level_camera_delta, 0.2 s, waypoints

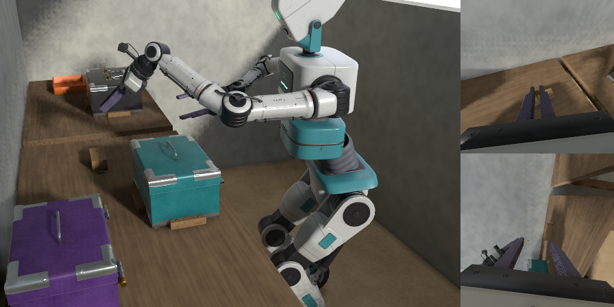R -182 559 1754, -83 10 -54, 11 99 1, 70. L -400 468 1471, -71 69 12, -4 -21 98, 12. Base. Camera 698, 0 39 92, 100 -1 0

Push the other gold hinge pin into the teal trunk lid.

R500500500500500500500 L537479468518499497488 B500500500
